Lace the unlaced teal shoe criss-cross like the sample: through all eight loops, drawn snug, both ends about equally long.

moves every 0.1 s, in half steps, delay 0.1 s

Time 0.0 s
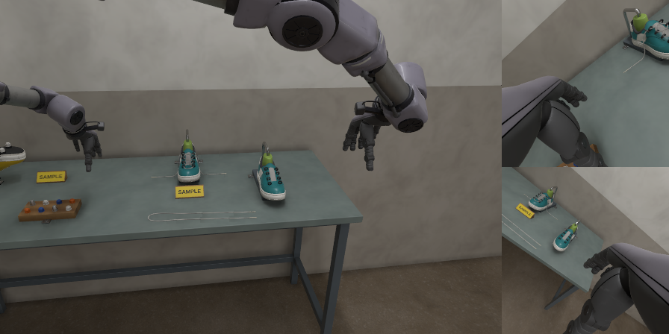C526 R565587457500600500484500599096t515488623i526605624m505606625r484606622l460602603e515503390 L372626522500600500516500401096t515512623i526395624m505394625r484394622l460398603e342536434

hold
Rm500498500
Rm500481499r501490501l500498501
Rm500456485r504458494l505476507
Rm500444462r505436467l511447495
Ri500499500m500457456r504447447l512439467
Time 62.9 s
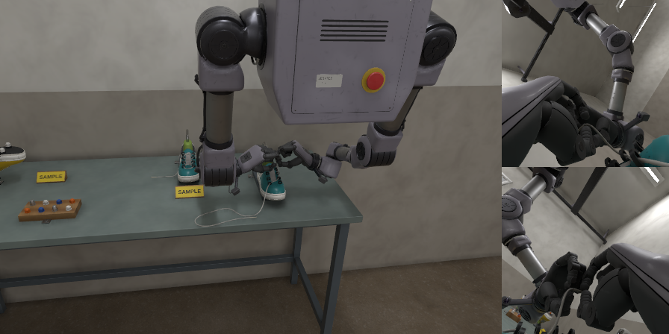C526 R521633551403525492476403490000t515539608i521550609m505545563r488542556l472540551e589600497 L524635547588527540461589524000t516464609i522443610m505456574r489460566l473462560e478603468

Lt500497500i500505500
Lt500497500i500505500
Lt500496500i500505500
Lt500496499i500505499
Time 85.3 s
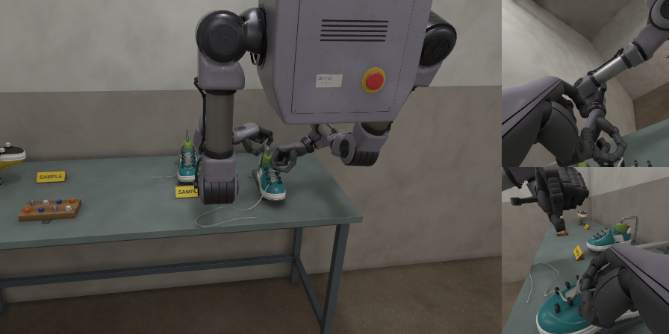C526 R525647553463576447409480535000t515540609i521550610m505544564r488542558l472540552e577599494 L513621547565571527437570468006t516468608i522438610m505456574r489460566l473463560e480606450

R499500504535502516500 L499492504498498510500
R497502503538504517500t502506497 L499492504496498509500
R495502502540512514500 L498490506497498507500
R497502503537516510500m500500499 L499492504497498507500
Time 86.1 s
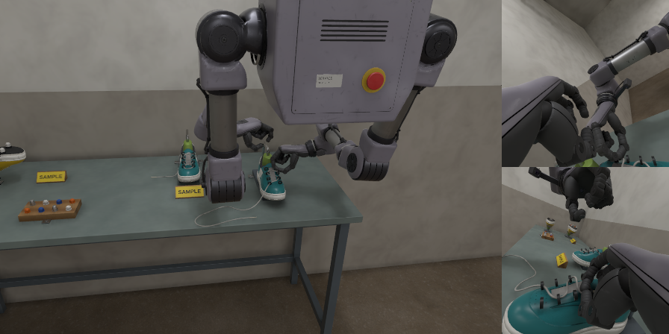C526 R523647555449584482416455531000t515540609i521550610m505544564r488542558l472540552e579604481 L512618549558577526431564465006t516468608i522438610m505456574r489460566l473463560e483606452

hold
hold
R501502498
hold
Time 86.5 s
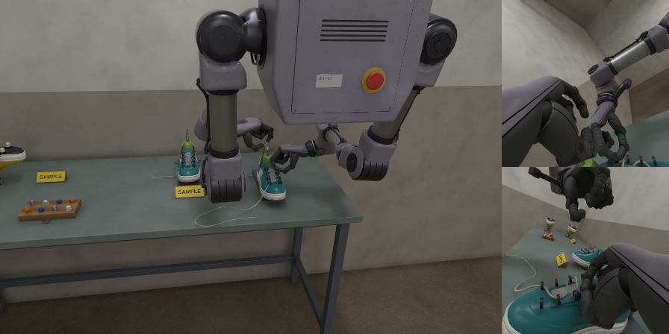C526 R524647555449584482416456531000t515540609i521550610m505544564r488542558l472540552e579604481 L512618549558577526431564465006t516468608i522438610m505456574r489460566l473463560e483606452

hold
hold
hold
Rt501501498i500500498m500500503r500500502l500499502
Rt501495499i501508500m500500506r500499505l500498505
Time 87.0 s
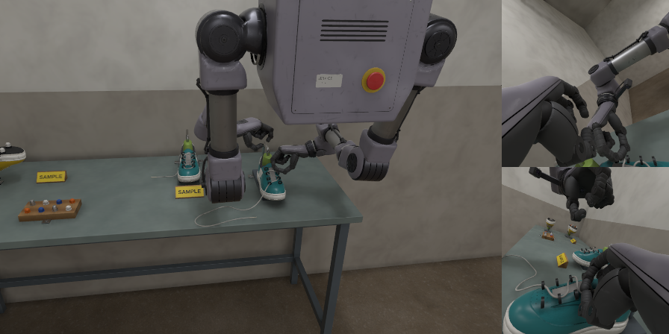C526 R524648555449584482416456531000t515540609i521550610m505544564r488542558l472540552e579604481 L512618548558577526431564465006t516468608i522438610m505456574r489460566l473463560e483606452

Rt501491499i501512500m500500506r500498507l501498506
Rt501490500i501512501m500500506r500498507l500499505
Rm500499505r500499504l500500503
Ri500502500
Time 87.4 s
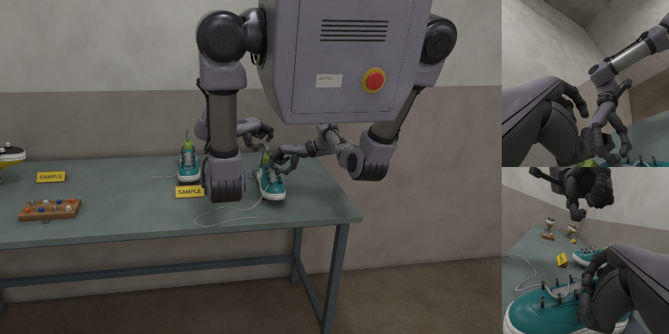C526 R524648555449584482416456531006t516532608i522562609m505544572r489540565l473537558e579604481 L512618548558577526431564465006t516468608i522438610m505456574r489460566l473463560e483606452

Rt500499501
hold
R502496501
R506490502
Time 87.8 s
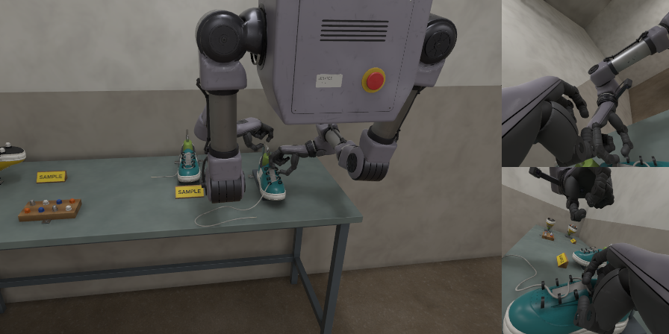C526 R524647555449584482416456531008t516530609i522562609m505543574r489540566l473538559e579604481 L512618548558577526431564465006t516468608i522438610m505456574r489460566l473463560e483606452

R513482510502498505500
R519480516506496513500
R520490521511496521500
R517502522513496527500
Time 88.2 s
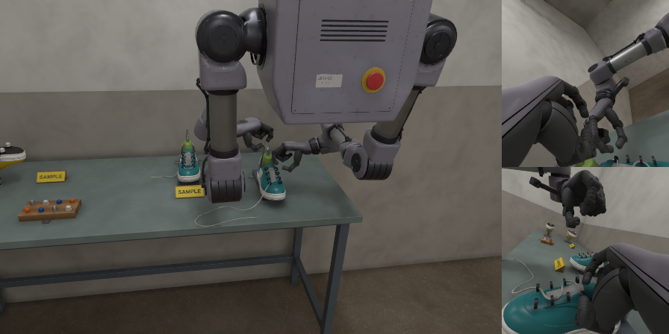C526 R527644558442580484419447527008t516530609i522562609m505543574r489540566l473538559e585604484 L512618549558577526432564465006t516468608i522438610m505456574r489460566l473463560e483606452

R514506525514494531500
R513508527515494532500
R513508527515494532500
R513508522513496527500
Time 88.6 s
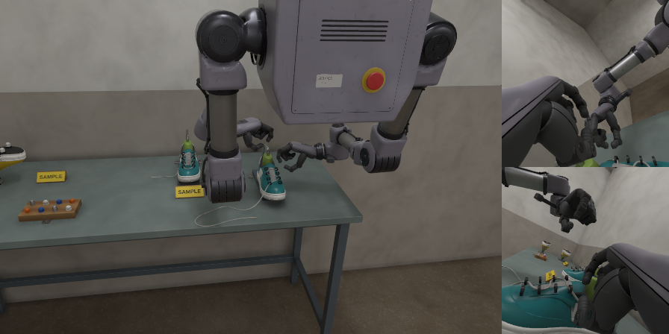C526 R529645563426567489433428517008t516530609i522562609m505543574r489540566l473538559e592601494 L512618549558577526432564465006t516468608i522438610m505456574r489460566l473463560e483606452

R509504514509498516500
R502500505
hold
hold
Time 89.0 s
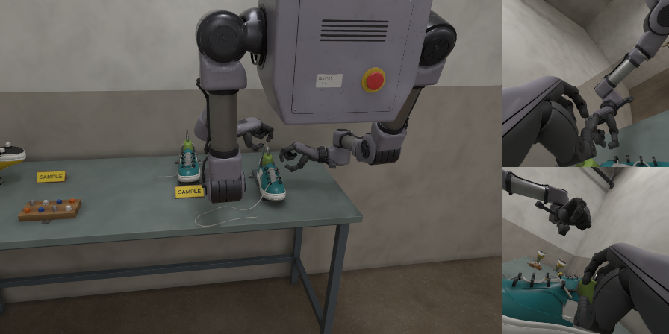C526 R530645565422561491438423513008t516530609i522562609m505543574r489540566l473538559e593599499 L512618548558577526431564465006t516468608i522438610m505456574r489460566l473463560e483606452

R495504496483508504500t500501499
R493508491468518509500t500504499i500497499m500500499r500500499l500500499
R490510487461522511500t500502500i500499500m500501500r500501500l500500501
R490508487463520511500t500502499i500498499m500500499l500500499
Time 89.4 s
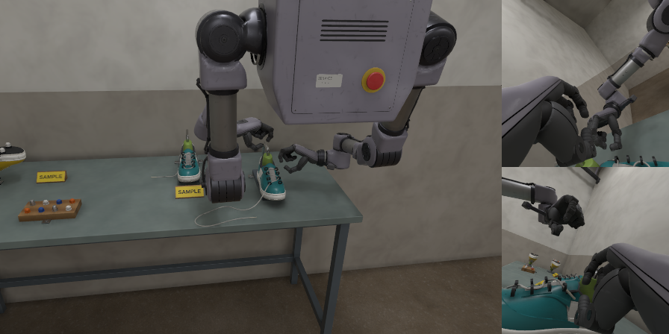C526 R528646564418555488444424534005t516532608i522561609m505543574r489540566l473538559e593601495 L512618548558577526431564465006t516468608i522438610m505456574r489460566l473463560e483606452

R485510490468518509500t500499500i500500501m500500501r500500501l500500501
R480512490474516507500
R481512493483510504500i500501501
R484508496
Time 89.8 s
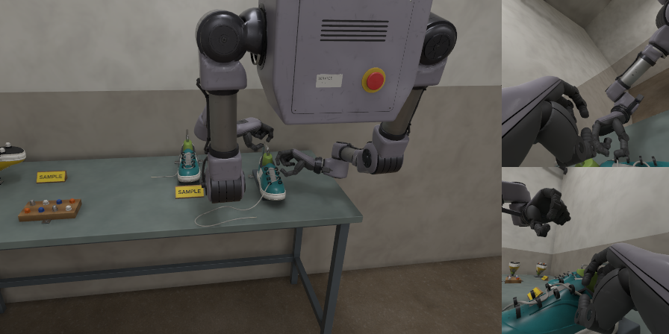C526 R525648562413548487453430554005t516532608i522561610m505543575r489540567l473538560e592602490 L512618548558577526431564465006t516468608i522438610m505456574r489460566l473463560e483606452

R489506500
R492504499
hold
hold
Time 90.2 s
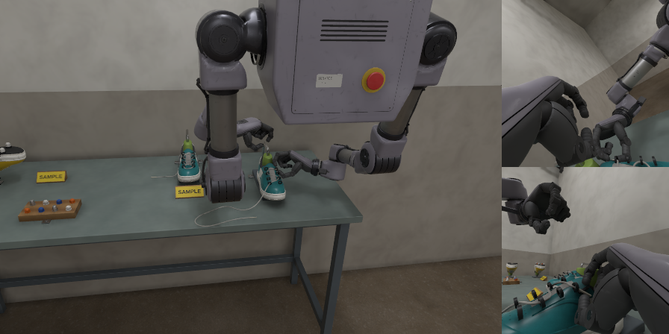C526 R523649562413548487453430554006t516531608i522561609m505543575r489540567l473538560e591602490 L512618549558577526432564465006t516468608i522438610m505456574r489460566l473463560e483606452

R498502499
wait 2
Rt500502500i500498500
Rt500505500i500495500
hold
Rt500504500
Ri500495500
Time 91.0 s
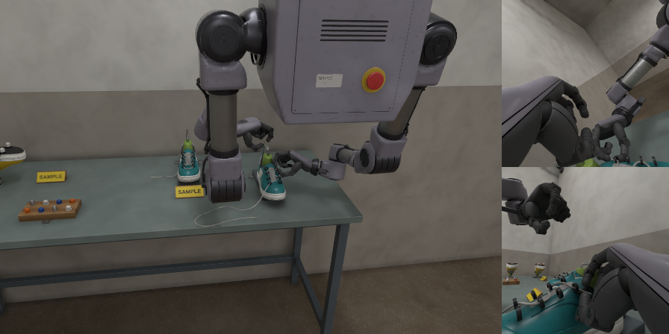C526 R523649562413548487453430554000t516536608i522558609m505543575r489540567l473538560e591602490 L512618549558577526432564465006t516468608i522438610m505456574r489460566l473463560e483606452

Rt500502500i500496500
Rt500503500i500496501
Rt500503500i500496501
Rt500504500i500496501
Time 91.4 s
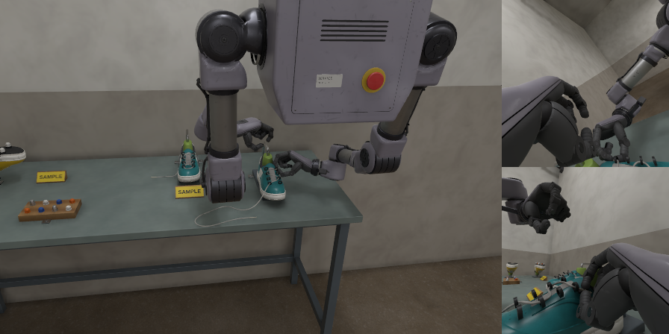C526 R523649562413548487453430554000t516539608i521553609m505543575r489540567l473538560e591602490 L512618549558577526432564465006t516468608i522438610m505456574r489460566l473463560e483606452

Rt500500499i500500501m500500499
Rt501503498i500498498m500500498r500500498l500500499
Rt501504497i500497497m500500497r500500497l500500497
Rt501505497i500495497m500500497
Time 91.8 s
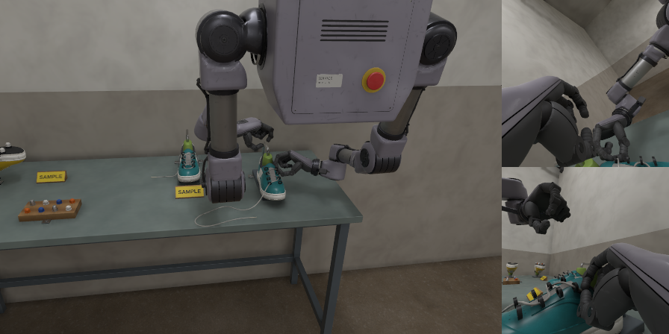C526 R523649562413548487453430554000t516539608i521552609m505543573r489540565l473538559e591602490 L512618549558577526432564465006t516468608i522438610m505456574r489460566l473463560e483606452

Rt501506498m500500497r500500497
Rt501506497i500494497m500500497r500500497l500500498
Rt501507497i499493497m500500497l500500498
Ri499492496m500500497r500500497l500500498
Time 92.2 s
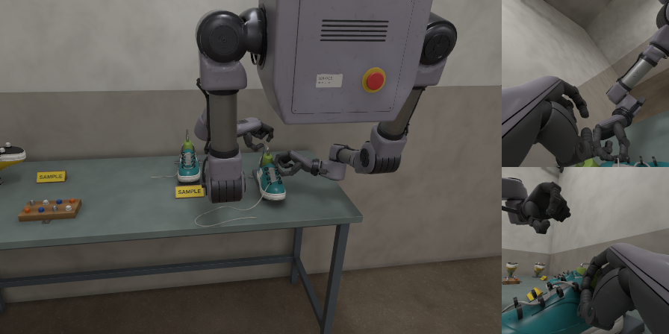C526 R523649562413548487453430554000t515540608i521552609m505543569r489540561l473538556e591602490 L512618549558577526432564465006t516468608i522438610m505456574r489460566l473463560e483606452

Rt501508496m500500497l500500498 L499500497
R497502501m500500497r500501497l500501498 L498506493502502501500
R500500506 L498514488501504503500
R508494512509508495500m500500497r500501498l500501498 L496518488501506503500
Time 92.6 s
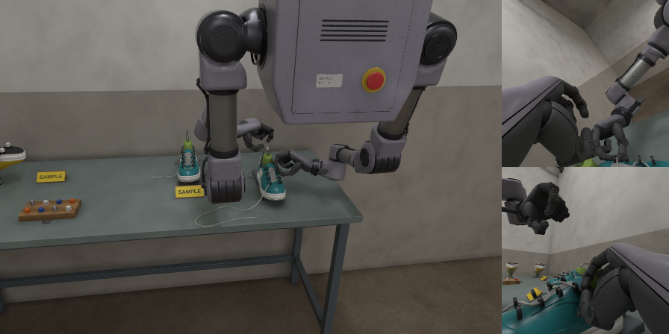C526 R523649562413548487453430554000t515540608i521552609m505544566r488541558l473539554e591602491 L512620547558577526431564466006t516468608i522438610m505456574r489460566l473463560e483606451

R517486517519516490500 L494518487502506501500
R520482510527522487500t502507497m500501498r500501498l500501498 L495518485502506501500
R517480505529524486500t503503499i500496498m500501500r500501499 L497516486504506501500
R514480501530524484500i500497498m500501502r500500501l500500501 L498516488503506503500
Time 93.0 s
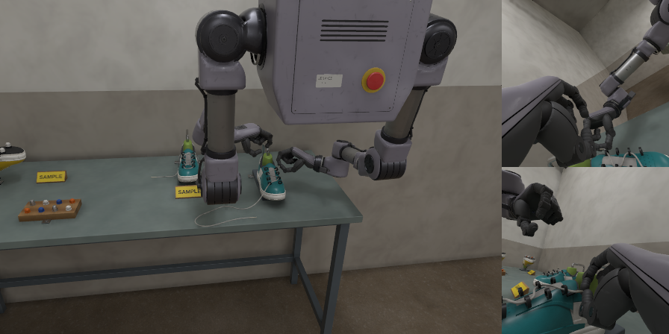C526 R527646565418556508454426548000t514541608i521551609m505544563r488542556l472540551e593605481 L511623544559577525429564471006t516468608i522438610m505456574r489460566l473463560e481606450

R513480501530524484500m500500503r500500503l500499502 L496516488501504503500
R511482500529526486500 L496516488502504501500
R510482497529526486500t501503498m500499503r500500502l500500502 L497518486502506501500
R508482497532526485500 L497518486502506501500
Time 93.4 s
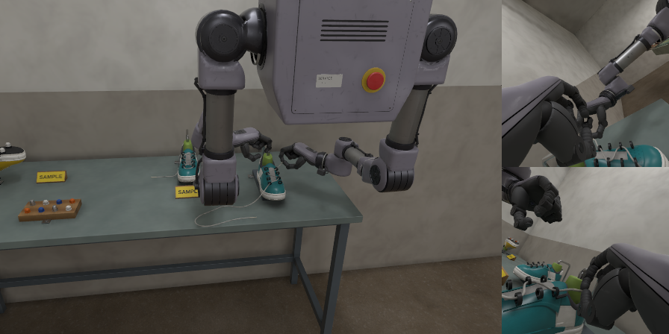C526 R530642566428561535453421540000t516540608i521552610m505544567r488542559l473539554e592606467 L511627542559578524427563474006t516468608i522438610m505456574r489460566l473463560e479606448

R506484496532524485500 L496516488502506501500
R504486495530524484500 L496516488503506503500
R501486496530524484500 L496516488
R501486496530526484500 L497518486502504501500
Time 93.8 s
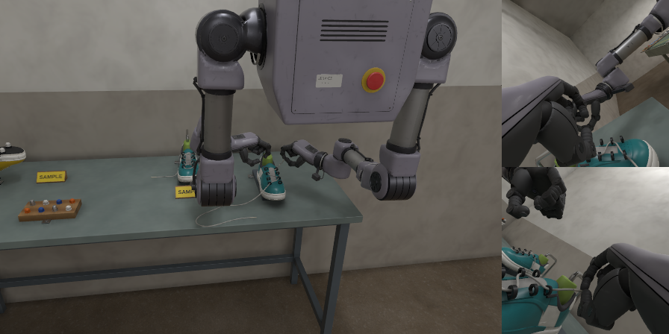C526 R531639566444557560450419531000t515540608i521552609m505544568r488542560l473539555e588606457 L510630539558578523425562478006t516468608i522438610m505456574r489460566l473463560e478606447

R502488494527524485500 L496516488502506501500
R501494496518514492500 L498510493
R502496501507504498500
hold
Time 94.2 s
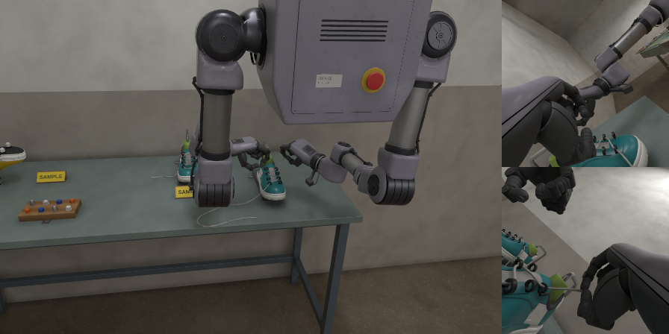C526 R532637566455552573447419525000t515540608i521552609m505544568r488542560l473539555e586605452 L510633537559578522424562481006t516468608i522438610m505456574r489460566l473463560e477606446

R500500500500500500500
hold
hold
hold
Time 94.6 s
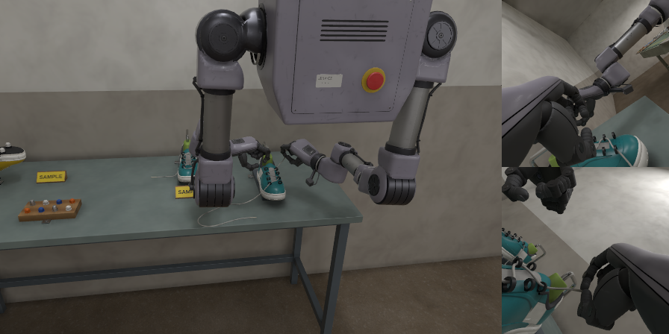C526 R532637566456552573447419525000t515540608i521552609m505544568r488542560l473539555e586605452 L510633537559578522424562481006t516468608i522438610m505456574r489460566l473463560e477606446

hold
hold
hold
hold
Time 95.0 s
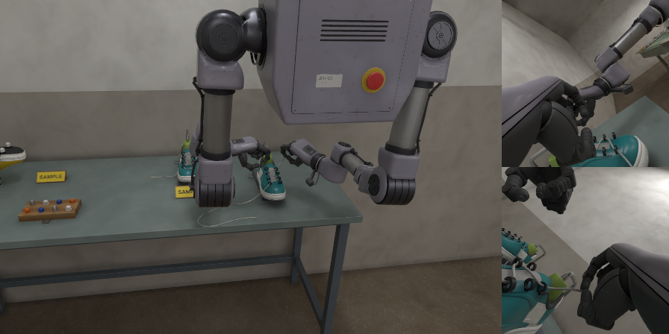C526 R532637566455552573447419525000t515540608i521552609m505544568r488542560l473539555e586605452 L510633537559578522424562481006t516468608i522438610m505456574r489460566l473463560e477606446

hold
hold
hold
hold
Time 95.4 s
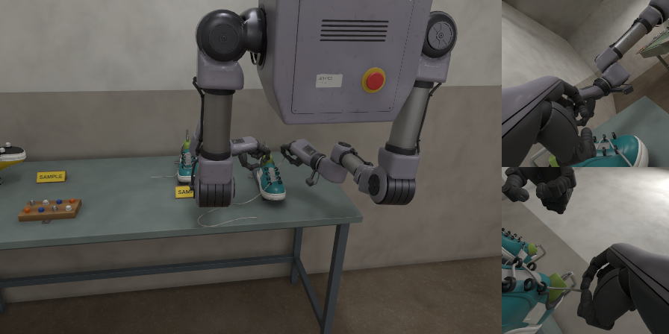C526 R532637566455552573447419525000t515540608i521552609m505544568r488542560l473539555e586605452 L510633537559578522424562481006t516468608i522438610m505456574r489460566l473463560e477606446

hold
hold
R517478517 L494522483503508503500
R534456533 L490544466507514505500
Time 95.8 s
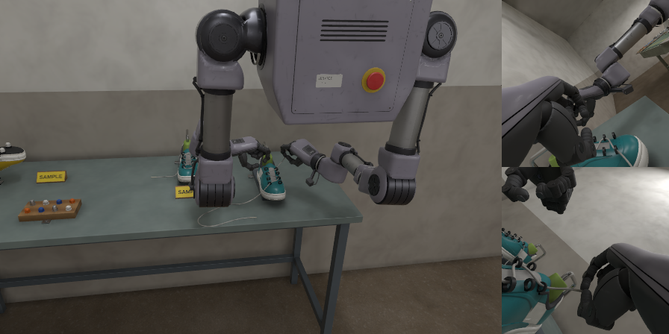C526 R533636567455552573447419526000t515540608i521552609m505544568r488542560l473539555e587605453 L509634536558578522423562483006t516468608i522438610m505456574r489460566l473463560e477606446

R544446541t501503499i500496497r500499501 L491556458507518505500
R545448539 L491556458507518505500
R542448540 L489554457507518505500
R542446540 L490550460507516505500
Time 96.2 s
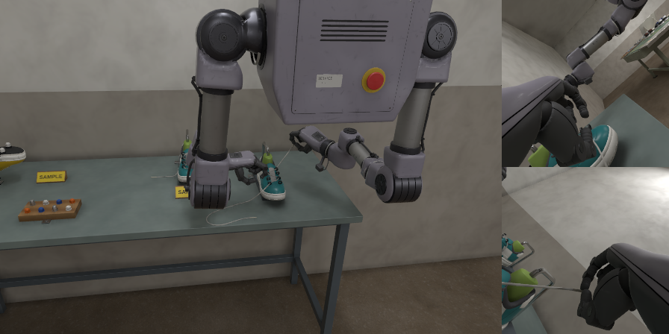C526 R543624576455552573447419525000t515540608i521552609m505544568r489541561l473539555e593606458 L507646527558579518420560496006t516468608i522438610m505456574r489460566l473463560e474606444

R543446538 L492532476503510503500
R541450538t501505498i500494496m500500499r500501499 L497512492
R531462530
R521474519t501506497i499493495m500501498r500501498l500500499
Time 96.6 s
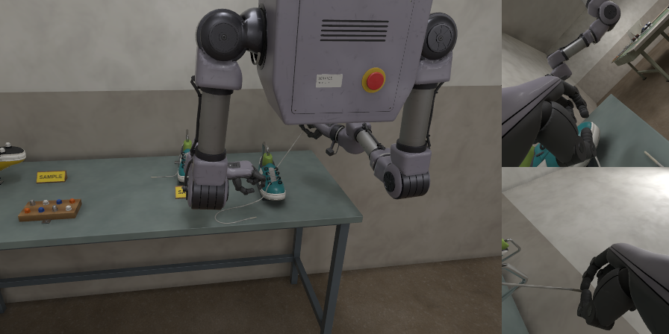C526 R551614584455552573447419525000t515540608i521552609m505544567r488541560l473539555e601606464 L506650524558580517419559501006t516468608i522438610m505456574r489460566l473463560e474606443

R508490507t501504499i500495497
hold
R500500500t501503499i500496497m500500501r500499501l500500501
hold
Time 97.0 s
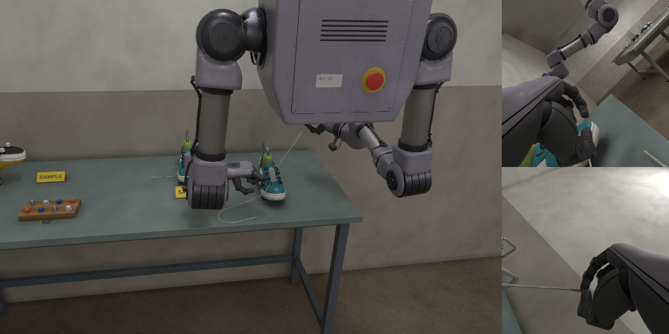C526 R552613585455552573447419525000t515540608i521552609m505544566r488542559l473539554e602606465 L506650524558580517419559500006t516468608i522438610m505456574r489460566l473463560e474606443

hold
Rm500499502r500500501
hold
hold
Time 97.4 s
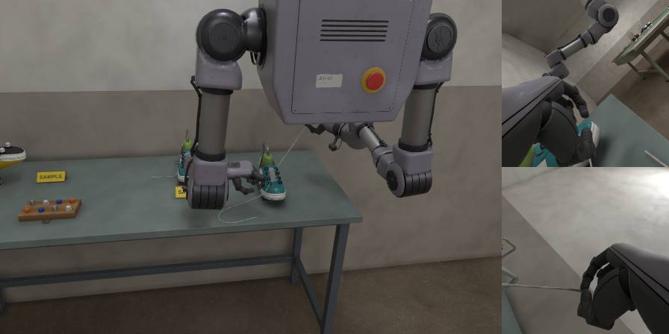C526 R552613584455552573447419525000t515540608i521552609m505543568r488541560l473539555e602606465 L506650524558580517419559500006t516468608i522438610m505456574r489460566l473463560e474606443

hold
hold
hold
hold
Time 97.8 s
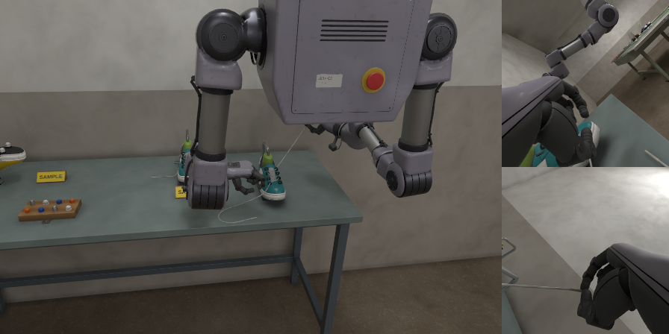C526 R552613584455552573447419525000t515540608i521552609m505543569r488541560l473539555e602606465 L506650524558580517419559500006t516468608i522438610m505456574r489460566l473463560e474606443

hold
hold
hold
hold
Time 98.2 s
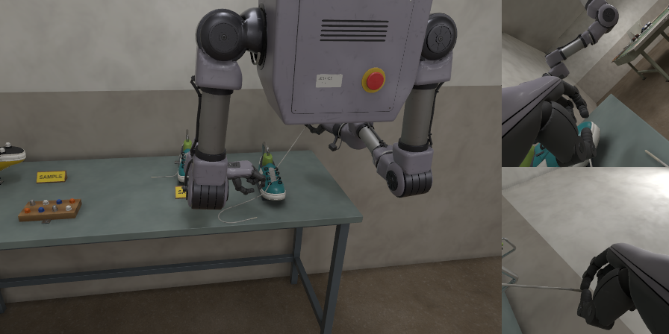C526 R552613584455552573447419525000t515540608i521552609m505543569r488541560l473539555e602606465 L506650524558580517419559500006t516468608i522438610m505456574r489460566l473463560e474606443

hold
hold
hold
hold
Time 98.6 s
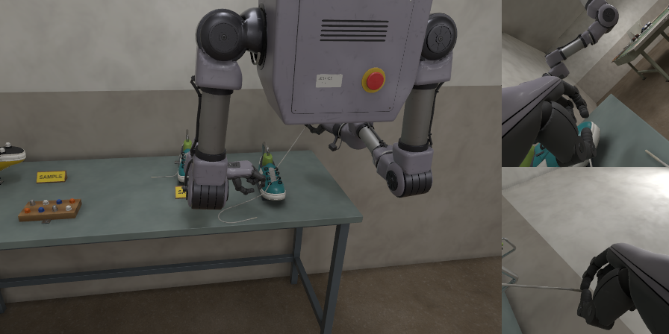C526 R552613584455552573447419525000t515540608i521552609m505543569r488541560l473539555e602606465 L506650524558580517419559500006t516468608i522438610m505456574r489460566l473463560e474606443

hold
hold
hold
hold
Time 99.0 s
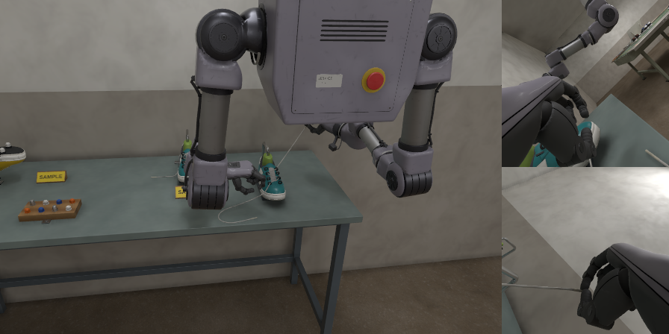C526 R552613584455552573447419525000t515540608i521552609m505543569r488541560l473539555e602606465 L506650524558580517419559500006t516468608i522438610m505456574r489460566l473463560e474606443

hold
hold
hold
hold
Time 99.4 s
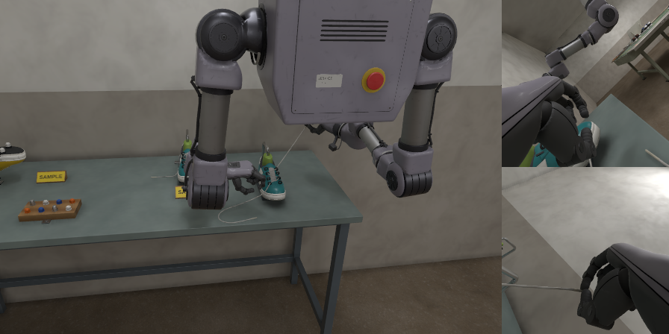C526 R552613584455552573447419525000t515540608i521552609m505543569r488541560l473539555e602606465 L506650524558580517419559500006t516468608i522438610m505456574r489460566l473463560e474606443

hold
hold
hold
hold
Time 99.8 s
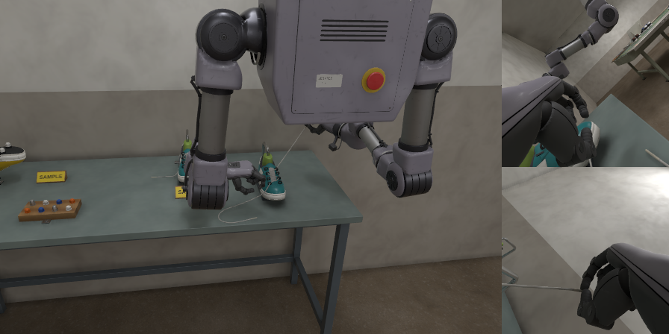C526 R552613584455552573447419525000t515540608i521552609m505543569r488541560l473539555e602606465 L506650524558580517419559500006t516468608i522438610m505456574r489460566l473463560e474606443

hold
hold
hold
hold
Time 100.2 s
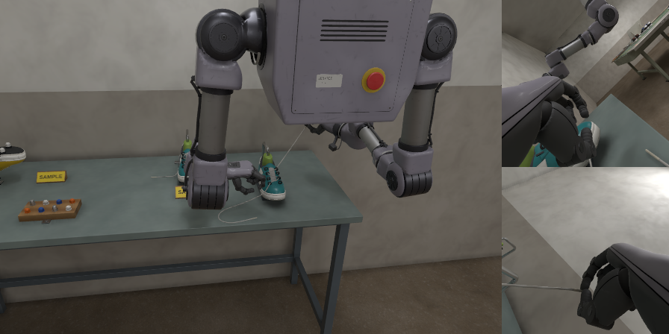C526 R552613584455552573447419525000t515540608i521552609m505543569r488541560l473539555e602606465 L506650524558580517419559500006t516468608i522438610m505456574r489460566l473463560e474606443

hold
hold
hold
hold
